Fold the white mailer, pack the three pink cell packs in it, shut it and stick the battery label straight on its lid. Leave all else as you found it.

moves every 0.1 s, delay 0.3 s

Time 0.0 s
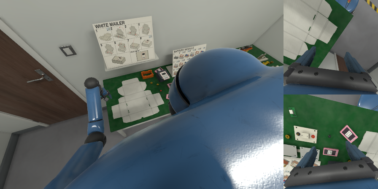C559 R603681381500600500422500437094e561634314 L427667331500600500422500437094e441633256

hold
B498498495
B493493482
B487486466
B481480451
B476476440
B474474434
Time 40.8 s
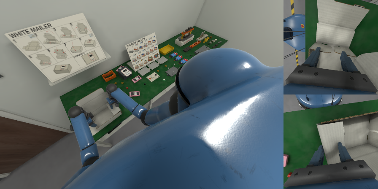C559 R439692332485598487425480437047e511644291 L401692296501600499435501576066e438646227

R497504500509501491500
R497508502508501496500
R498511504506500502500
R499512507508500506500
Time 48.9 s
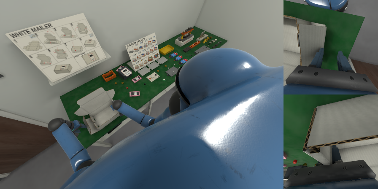C559 R437707341468586539423501436013e525649279 L383694286508599507424511436045e433645224

L522497521496500504500
L520502519497500503500
L518506517498500502500
L516510516
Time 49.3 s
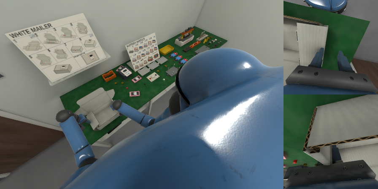C559 R437707341468586539423500436013e524649279 L391689292502600502424503436046e434645227

L515512515
L513513514
L506513510502500501500
L498512506505500504500
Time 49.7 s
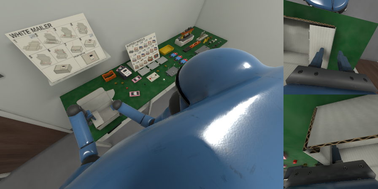C559 R437707341468586539423500436013e524649279 L399691299500600500424500435046e437645230

L492513504508500507500
L489513504511500509500
L489512504512500510500
L489511504513500511500
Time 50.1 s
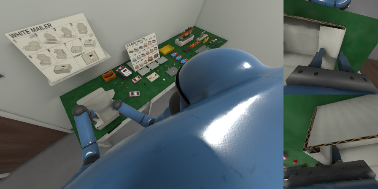C559 R437707341468586539423500436013e524649279 L401696302496600505424500435046e438645229

L488511504513500512500
L489511505513500512500
L491511506513500511500
L493511505511500510500
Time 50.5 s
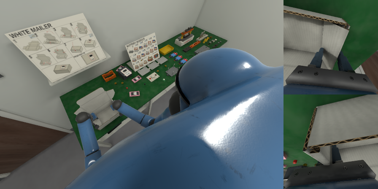C559 R437707341468586539423500436013e524649279 L397700303481595524423500436047e443648220

L495509503507500507500
hold
hold
L497503501
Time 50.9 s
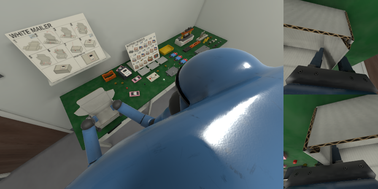C559 R437707341468586539423500436013e524649279 L394704305467585540423500436047e447649211

R500511502502500502511 L497503501499500500464
hold
hold
hold
hold
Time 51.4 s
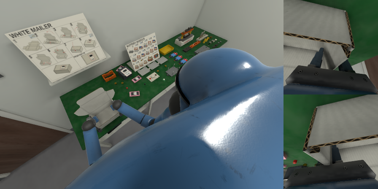C559 R437707341468586539423500436013e524649279 L394704305466584542423501436047e448649209

hold
hold
hold
hold
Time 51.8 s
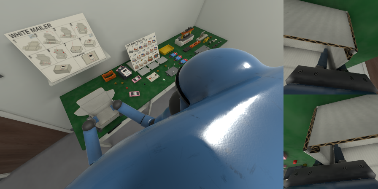C559 R437707341467586539423500436024e524649279 L394704305466585541423501436020e448649209

L497502500499500500493
L497504500
R500513502 L497506500
R500514502 L497508500
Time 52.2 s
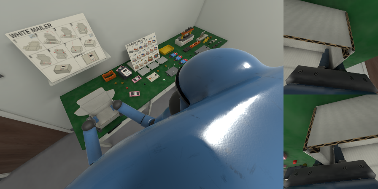C559 R437707341467586539423500436024e525649279 L394704305466585541423501436016e448649210

R500516502 L497510500499500500504
R501517502 L498513500
R501518502 L498515501499500500504
R501520502 L498518501
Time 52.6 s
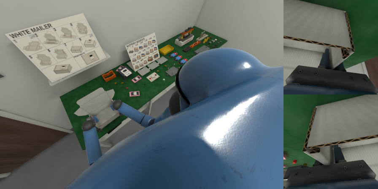C559 R436707342467586539423500436024e524649279 L394705306466584542423501436015e447649210

R501521502 L498519501
R501522502 L498521501
R501522503503500501500 L498524501
L498526501
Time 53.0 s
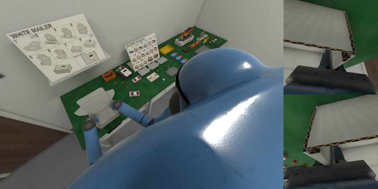C559 R436707342467586539423499436024e523649280 L393706306465584541424500435015e447649211

hold
L498523502
hold
hold
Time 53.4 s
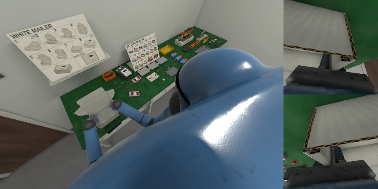C559 R435707343467586538424499436024e522648281 L393707306466585540424500435014e446649213

R500521503503500501540 L498523502501500501540
R500521503503500501540
R500521503503500502540
R501521503504501502540
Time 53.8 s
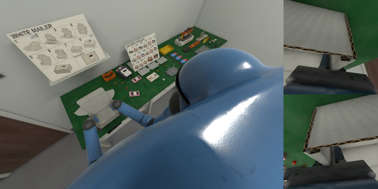C559 R435707342467587538424499436024e522648281 L393707306466585539424500435014e446649213

R501521503504501501540
R501522503503501501540
R501522503503501502534
hold
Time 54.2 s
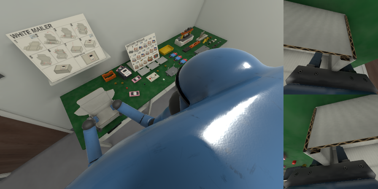C559 R435707342467586538424499435043e522648281 L393707306468586539423501436054e446649213

hold
hold
R504509501 L498509499
R508486497 L502487494
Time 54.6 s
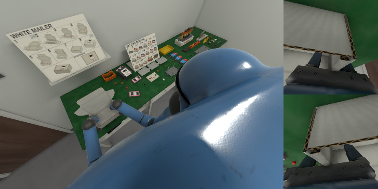C559 R435707342467586538424499435084e522648281 L393707306468586539423501436054e446649213

R514463494 L506465488
R518446495504500503500 L509448483
R524455501501494498500 L512451475502497498500
R527477512498484492500 L511465470500492489500
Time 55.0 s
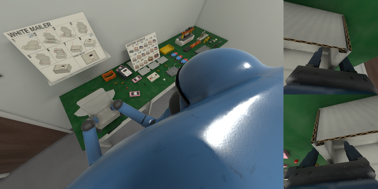C560 R441699338468586539423500436084e531649274 L397700300467586539424500436054e452649204

R528497524495477488500 L509480468498487482500
R530508533494475486500 L509489466497485478500
R532511535495475485500 L510493462497484477500
R535509533495475486500 L512492459498483477500
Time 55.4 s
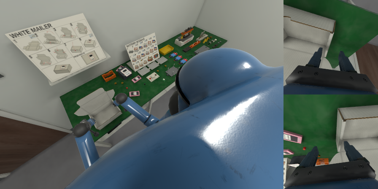C559 R449687343468589532435504424084e530649276 L399684292473589538429508430054e451649203

R537508532495475486500 L513490458498483477500
R537508533495475486500 L513490458497484477500
R534511532495475485500 L512490460500483479500
R531515530495475485500 L510491463504481482500
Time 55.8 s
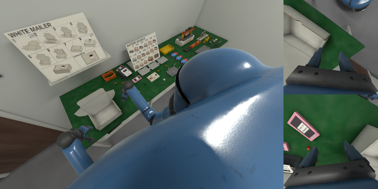C559 R465691357479597514469507405084e526648284 L405680274495595531455525414054e456649198

R525521524496481488500 L507493472504485488500
R516529516499490494500 L504497486502493495500
R508527508
R503514503
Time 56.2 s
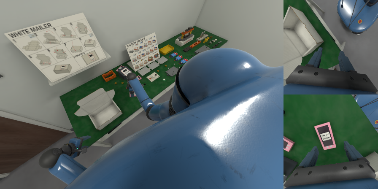C559 R480698371499600500509500400084e519643301 L409675257514592536490537408054e465648196

hold
hold
hold
L500500500
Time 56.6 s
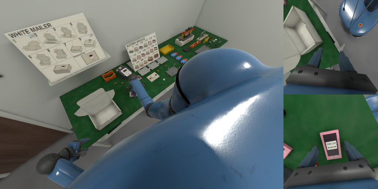C559 R482705374500600500512500401084e519643302 L409675256515592537491538408054e466647196

hold
R500500499 L500499499
hold
hold
hold
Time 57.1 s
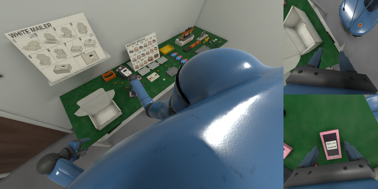C559 R482705374500600501512501401084e519643302 L409675256515592536491538408054e465647196

R500508498499500500468
R499514497
R499510498
hold
R500500500
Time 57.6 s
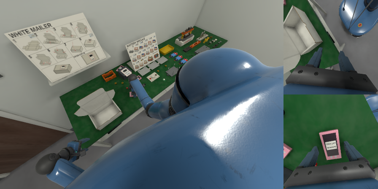C559 R482708373500600500512500401084e519643302 L409675256515592536491538408054e466647196

hold
hold
R499496499500500500495
R496478495500499500500
R490461487500496500500
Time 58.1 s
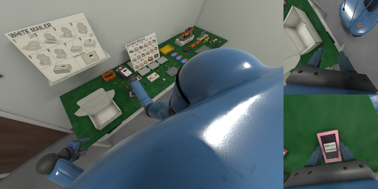C559 R482709373500600500512500401056e519643302 L409675256515592536491538408054e466647196

R481463475500489500500
R473474464500482499500
R469483459499480499500
R468487457499480500500
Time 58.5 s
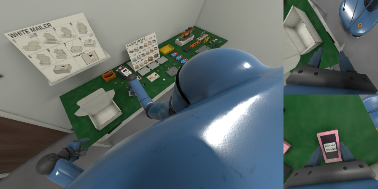C559 R480700370500600500514500401056e519644300 L409675256515592536491538408054e466647196

R467489457499480501500
R467489457499481500500
R465490459499483500500
R462492461500486500500
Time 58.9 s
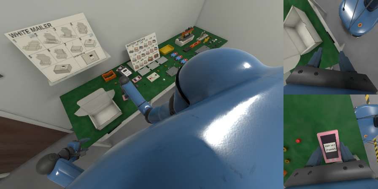C559 R467691354501600500541500409056e518645293 L409675256515592536491538408054e466647196

R458495464500492500500
R456498467
R454500469499500501500
R455502470
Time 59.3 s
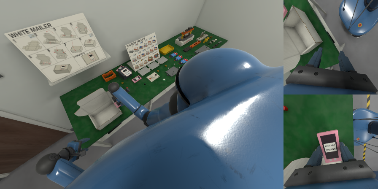C559 R451687336501600501563500422056e513645288 L409675256515592536491538408054e465647196

R459503472
R466503476
R479502486
hold
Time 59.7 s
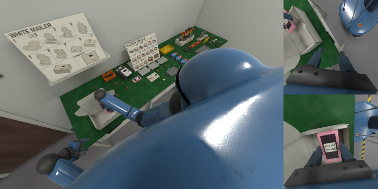C559 R432687322501600500565500424056e503642288 L409675256515592536491538408054e466647196

R500500500
hold
hold
hold
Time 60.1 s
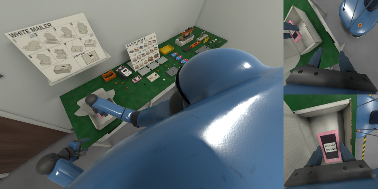C559 R422688315500600500565500424056e497640287 L410675256515592536491538408054e466647196

R499520502
R498540504
R499542504501501500500
R499533503
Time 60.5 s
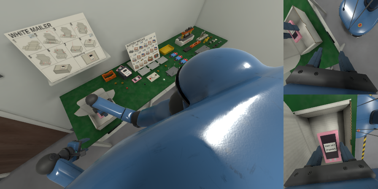C559 R422688315500600500565500424056e496640287 L409675256515592536491538408054e466647196

R499524502
R499515501
R500507500
hold
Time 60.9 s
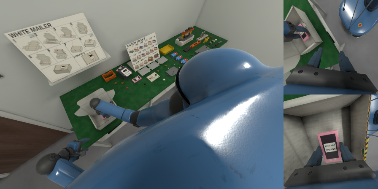C559 R422706316501600500564500423056e495639288 L409675256515592536491538408054e466647196

hold
R500501500500500500512
hold
hold
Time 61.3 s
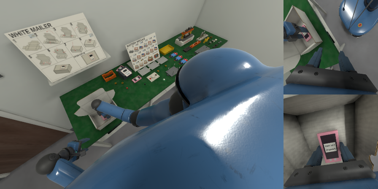C559 R421708317500600500564500423056e495639288 L409675256515592536491538408054e466647196

hold
hold
hold
R501487499
R502464498
